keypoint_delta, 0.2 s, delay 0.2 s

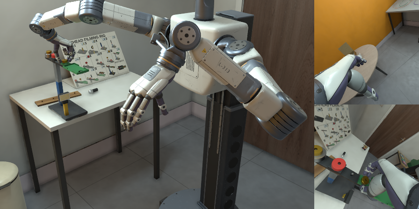R -460 538 1585, -1 100 0, 76 1 65, 33, tips 15 22 124, 24 69 126, 7 70 126, -10 40 62, -21 40 56. L -31 407 748, 0 100 0, 84 0 54, 96, tips 15 12 123, 21 -106 124, 4 -106 125, -13 -107 122, -28 -104 102. Base. Camera 841, 0 45 90, 100 0 0

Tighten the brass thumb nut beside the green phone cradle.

R500498499545501487457500515t500503500i500501500m500499499r500501502l500500503 L501500499501501499501501499 B500500500
